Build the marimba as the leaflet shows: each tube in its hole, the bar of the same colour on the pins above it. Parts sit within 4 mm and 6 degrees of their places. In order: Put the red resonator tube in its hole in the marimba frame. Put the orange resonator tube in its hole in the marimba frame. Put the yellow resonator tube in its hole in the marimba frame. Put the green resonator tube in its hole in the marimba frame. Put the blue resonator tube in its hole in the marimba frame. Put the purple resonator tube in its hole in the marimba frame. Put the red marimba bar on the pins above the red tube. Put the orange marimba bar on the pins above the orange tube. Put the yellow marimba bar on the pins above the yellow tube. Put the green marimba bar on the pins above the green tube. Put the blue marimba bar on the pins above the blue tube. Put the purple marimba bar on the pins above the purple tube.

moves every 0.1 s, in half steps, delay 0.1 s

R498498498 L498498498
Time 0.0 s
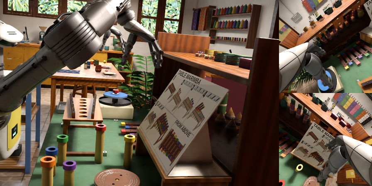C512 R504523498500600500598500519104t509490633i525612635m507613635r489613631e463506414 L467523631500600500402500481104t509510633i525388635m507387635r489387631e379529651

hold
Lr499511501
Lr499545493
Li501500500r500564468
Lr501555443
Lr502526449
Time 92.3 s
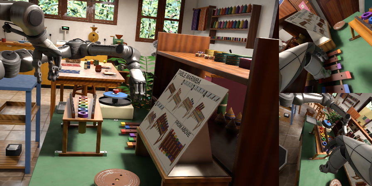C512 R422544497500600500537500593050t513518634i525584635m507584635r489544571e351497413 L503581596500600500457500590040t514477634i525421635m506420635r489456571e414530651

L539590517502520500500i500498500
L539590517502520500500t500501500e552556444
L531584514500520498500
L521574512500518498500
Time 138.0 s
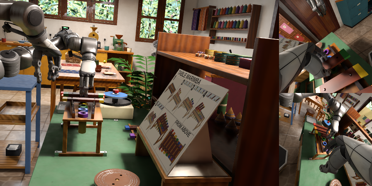C512 R422544497500600500537500593050t513518634i525584635m507584635r489544571e351497413 L445570560501600500481500598031t515473634i525426635m507426635r489453560e396517660

L498510498t498484496
Lt498484496
Lt498484496
Lt498484496
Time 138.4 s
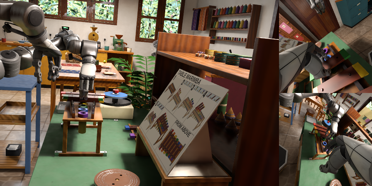C512 R422544497500600500537500593050t513518634i525584635m507584635r489544571e351497413 L445573560500600500481500598031t515473634i526426635m507426635r489453560e397517660

Lt498484496
Lt498484496
L498500500500500498500t498484496
L498504500t498484496
L498510498t498484496
L498512498t498484496
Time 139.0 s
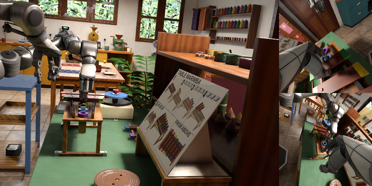C512 R422544497500600500537500593050t513518634i525584635m507584635r489544571e351497413 L445573560501600500481500598031t515473634i526426635m507426635r489453560e396517660

L498510500t498484496
L498508500t497484496
Lt497484496
Lt497484496
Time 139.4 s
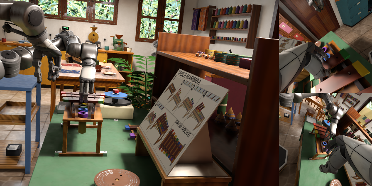C512 R422544497500600500537500593050t513518634i525584635m507584635r489544571e351497413 L445576560501600500481500598031t515473634i526426635m507426635r489453560e397518660

Lt497484496
Lt497484496
L496500500t498488497i499505499m500506498
L496508500t499496499i500502499m500502499
L498514500t500501500i500499500m500499500
L498510498
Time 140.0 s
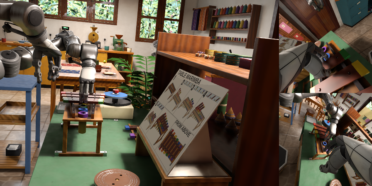C512 R422544497500600500537500593050t513518634i525584635m507584635r489544571e351497413 L445577560501600500481500598032t515474634i526426635m507426635r489453560e397518660

L496502498i500499500m500499500
L496494500t500501500i500499500m500499500
L496486500t500502500i500497500m500497500
L498470500t499504500i500496500m500496500
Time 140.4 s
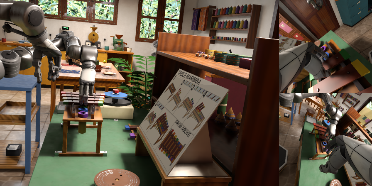C512 R422544497500600500537500593050t513518634i525584635m507584635r489544571e351497413 L445578560501600500481501598035t514475634i526424635m507424635r489453560e397518660

L502458502i500497500m500496500r500501502
L519456515r500502505
L540464533r500501506
L561478550i499499500r500501506
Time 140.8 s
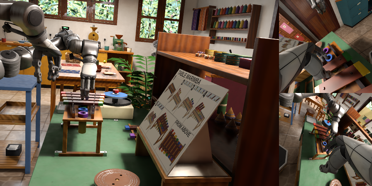C512 R422544497500600500537500593050t513518634i525584635m507584635r489544571e351497413 L447571562501600500481501598043t514479634i526420635m507420635r489454562e396517660

L576494563r500501505
L581508568r500502504
L581520568r500501503
L580532564
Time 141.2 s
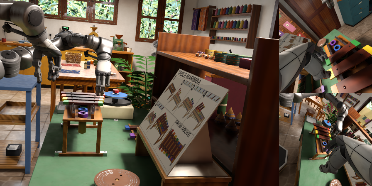C512 R422544497500600500537500593050t513518634i525584635m507584635r489544571e351497413 L463569575501600499481501598044t514479634i525420635m507419635r489456569e397518660

L574544561r500500501e533518484
L570552559
L568556557
L566564555
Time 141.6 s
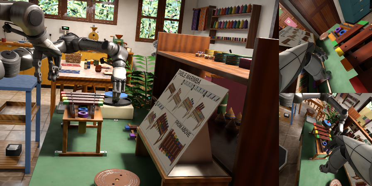C512 R422544497500600500537500593050t513518634i525584635m507584635r489544571e351497413 L481578589500600499482501598044t514479634i525420635m507419635r489456571e403522658

L568564555502498500500
L568564555
L566564555
L566564555
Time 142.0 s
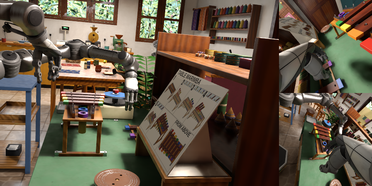C512 R422544497500600500537500593050t513518634i525584635m507584635r489544571e351497413 L496593602500600499481501598044t514479634i525420635m507419635r489456571e412531653

L564564555
L555566544e554552442
L540566533
L521550518504500498500
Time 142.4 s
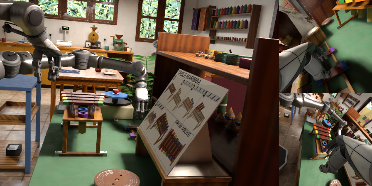C512 R422544497500600500537500593050t513518634i525584635m507584635r489544571e351497413 L510607613500600498481502598044t514479634i525420635m507419635r489456571e424542643

L504534504
L496520500
L496510498
hold
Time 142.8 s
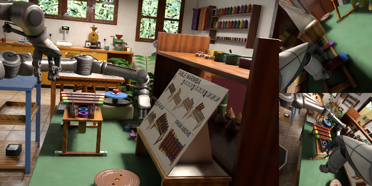C512 R422544497500600500537500593050t513518634i525584635m507584635r489544571e351497413 L513616616500600500481500598044t514479634i525420635m507419635r489456571e427548639

L498500498
hold
hold
hold
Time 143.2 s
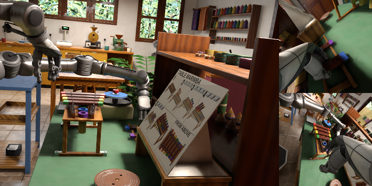C512 R422544497500600500537500593050t513518634i525584635m507584635r489544571e351497413 L513617616500600500481500598044t514479634i525420635m507419635r489456571e427548638

hold
L496508498t500497500i500502500m500504500
L494520498t501495500i500504500m500505500
L494518498m500505500
L496510498t501496500i500503500m500502500
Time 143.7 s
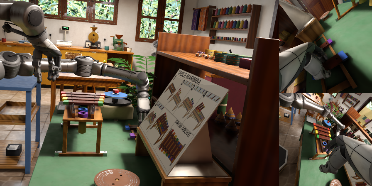C512 R422544497500600500537500593050t513518634i525584635m507584635r489544571e351497413 L513620616500600500481500598038t514476634i525422635m507423635r489456571e427549638

L496504500t500497500i500503500m500499500
Lt500502500i500503500
Lt499500500i500499500m500501500
Lt500493499i500502500m500505499r500500499
